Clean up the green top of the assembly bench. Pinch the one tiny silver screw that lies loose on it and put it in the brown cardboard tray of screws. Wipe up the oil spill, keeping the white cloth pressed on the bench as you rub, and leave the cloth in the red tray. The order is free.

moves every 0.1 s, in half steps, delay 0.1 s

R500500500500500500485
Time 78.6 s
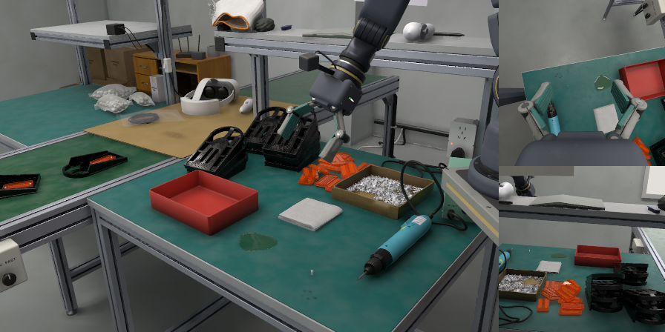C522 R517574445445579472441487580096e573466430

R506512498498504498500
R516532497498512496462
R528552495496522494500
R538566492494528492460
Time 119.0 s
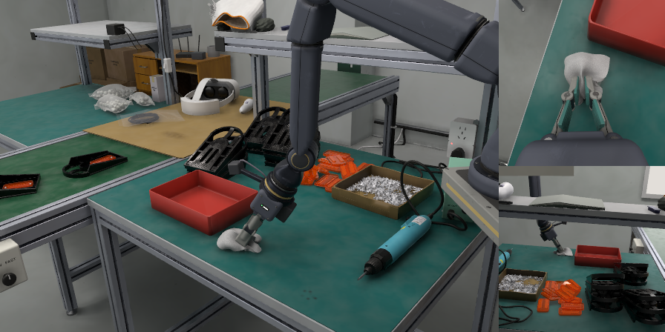C522 R489628466450584519537501593009e526506442

R574506555e534504543
R559508526e523502525
R528506511
hold
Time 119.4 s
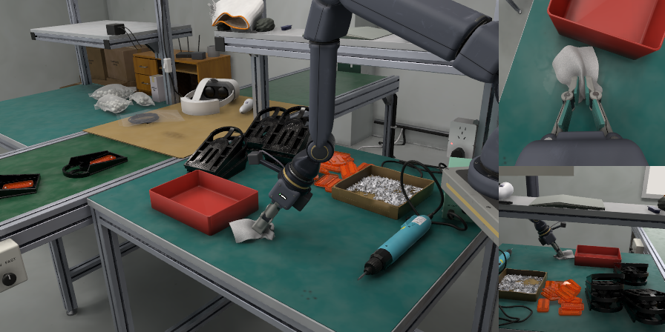C522 R498628475448583520537501593009e533507451

hold
R508480504500504498500
R504450506502506498500
R494422506502508500500
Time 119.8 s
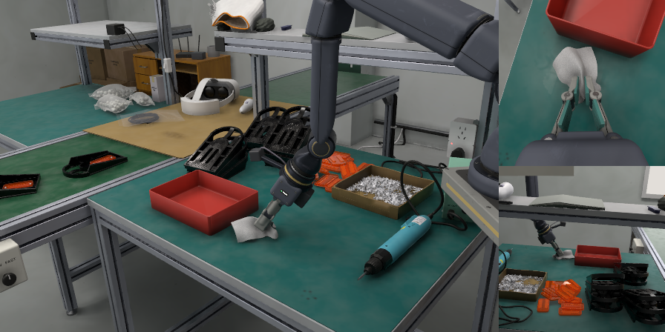C522 R499624475449583521538500592009e534505450

R488408508500510502500
R475408519500510504500
R461418532502512504500
R446440546502512504500
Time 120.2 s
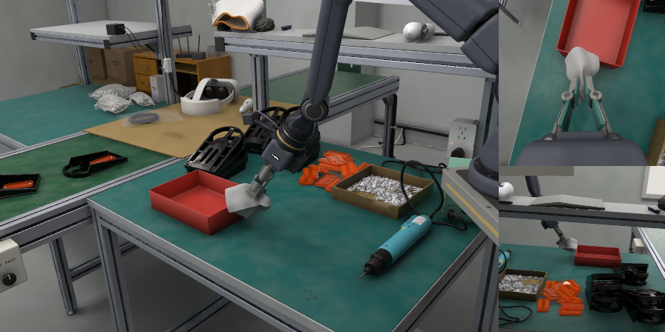C522 R495605478449582525545500590009e541490444

R432462559502512504500
R427482567502514504500
R425494567502512504500
R427504567502512504500
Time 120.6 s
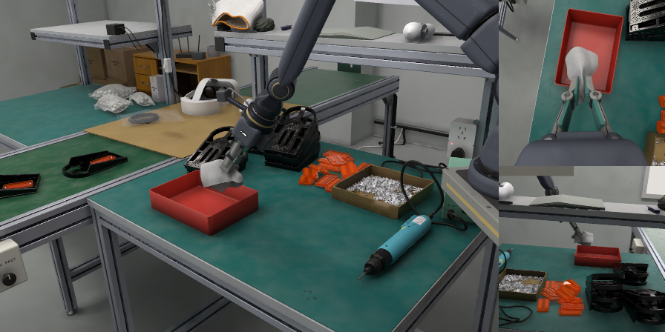C522 R480598491450581531552500585009e543490446

R431516563502512504500
R448542550502510504500
R465566533
R485580515502504502500
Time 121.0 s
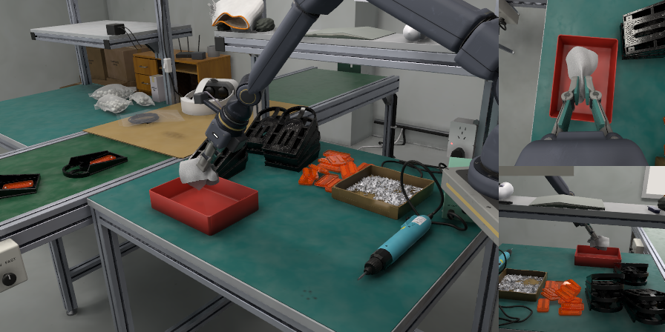C522 R467604503451580535559500581009e538503453

R498582500
R504570496
R504554496
R502530496
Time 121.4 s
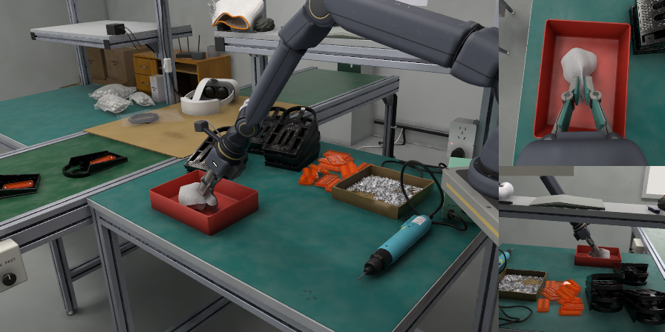C522 R466620504451580536559500580009e531516453

hold
hold
hold
hold
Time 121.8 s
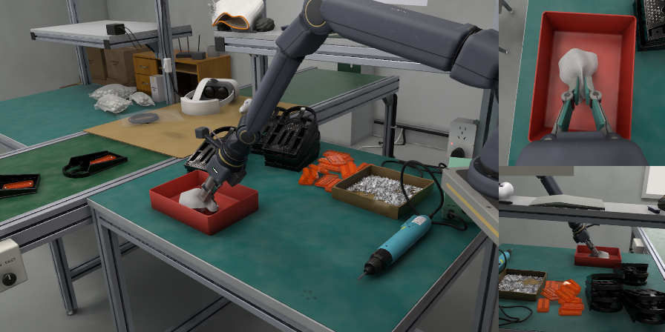C522 R466622504451579536559500580009e529519453

R504472498500498500500
R508440492
R511416486500496498500
R519408477498494496500
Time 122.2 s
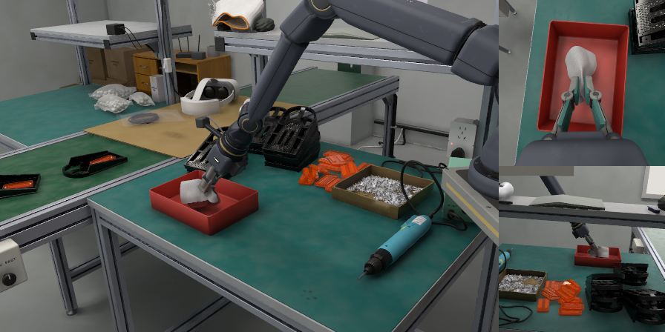C522 R467614502450579535558500581009e531513452

R534422457498490496500
R551448436498488496500
R563476423498488496500
R567498417498488496500
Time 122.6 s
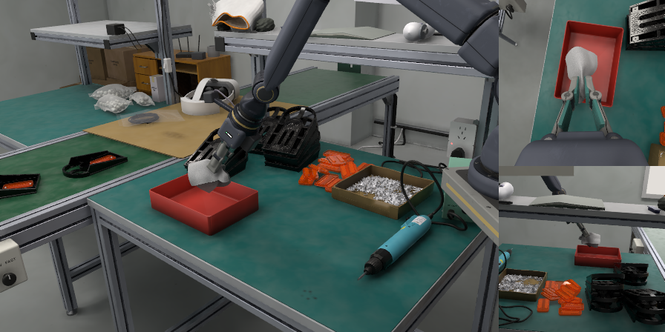C522 R476599492450581531552499585009e540495448

R569508415498488496500
R567512417498488496500
R561526425498490496500
R553544436498490496500
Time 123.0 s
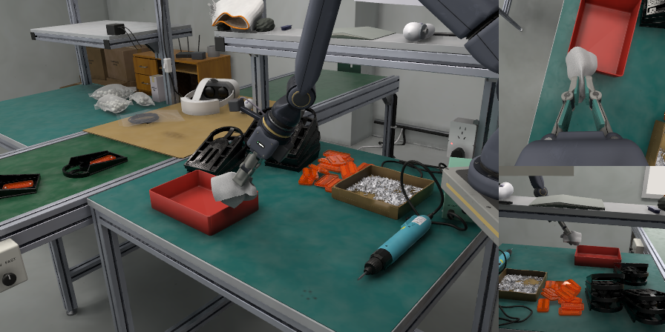C522 R491600474449582526545499589009e539486437

R536562454498490496500
R521574473498492498500
R511578488498494498500
R504574496
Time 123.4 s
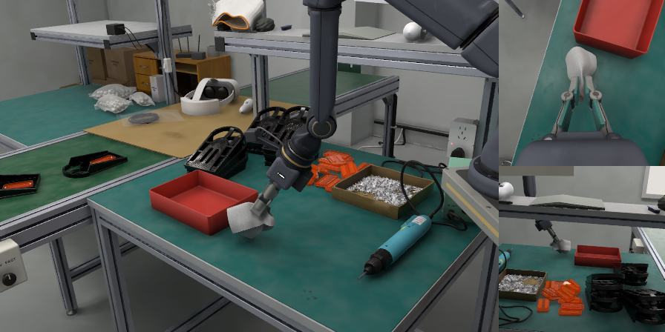C522 R498615466449583522540500592009e531493436

R500562500500496498500
R500550500
R500528498500498500500
R502512496
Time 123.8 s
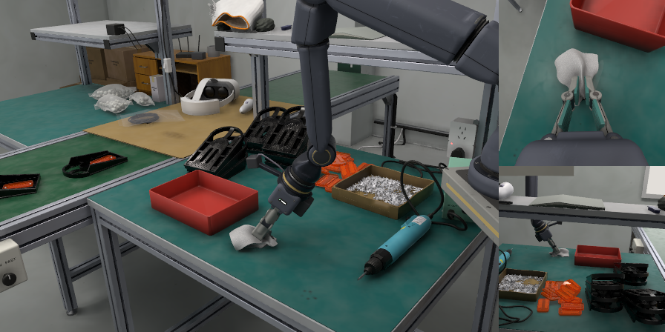C522 R498627466449583521538500592009e525505439

hold
hold
R515508465e496502496
R528508441e498498494
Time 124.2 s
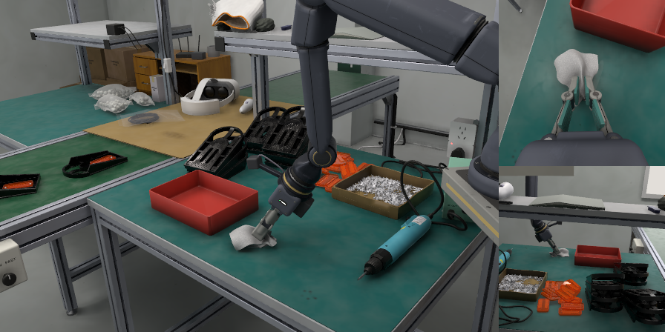C522 R498626466449583521538500593009e524506439

R548508460e504502510
R560504496e517504529
R554504538e524506539
R533504567e530504541
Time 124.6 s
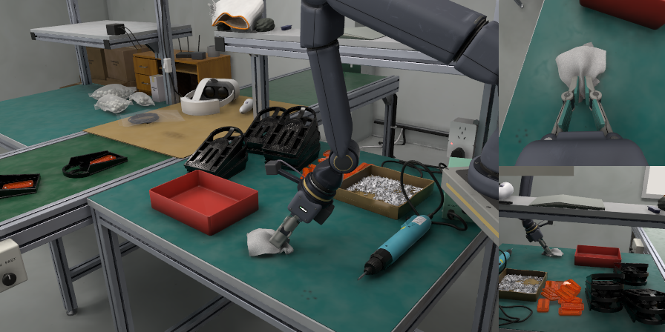C522 R508627460449583520537500593009e525506441

R503502568
R476502549
R459502516
R453502482
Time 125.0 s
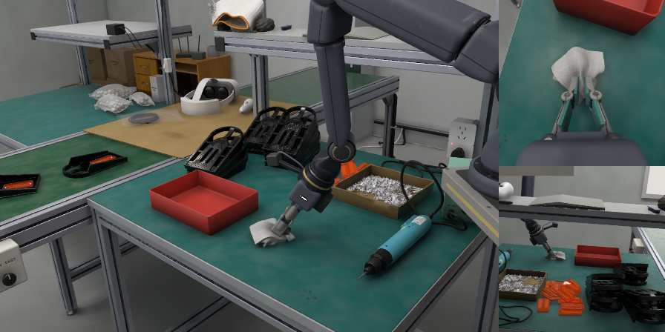C522 R507627471450584520537501593009e530506447

R462502454e475500467
R480502441
R506502446
R531502465
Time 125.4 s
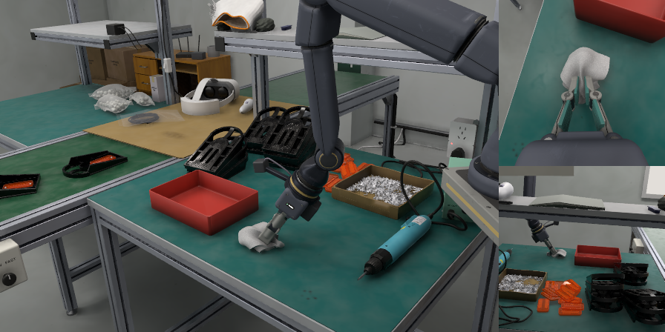C522 R501627462449584521538500593009e525506441

R548502500
R551502534e521506533
R535504563e528506539
R507502574
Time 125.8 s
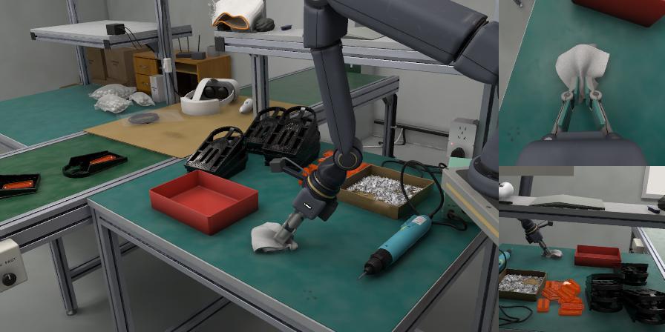C522 R510628464449584520537501593009e527507443

R472502555
R445502524
R441502476
R451502438e464500453
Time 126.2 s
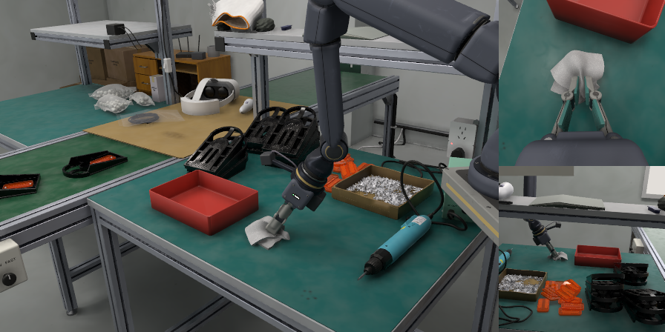C522 R503627472450584520538500593009e530507447

R485502427e470500457
R517502435e485498479
R543504470e506500510
R552504506
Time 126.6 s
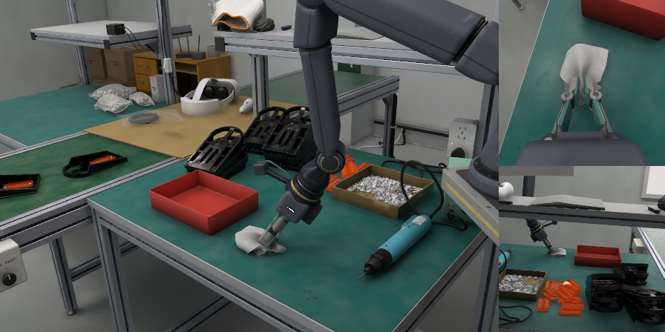C522 R502627459449583521538500593009e524506439

R546502538
R528502559
R502502560
R478502549
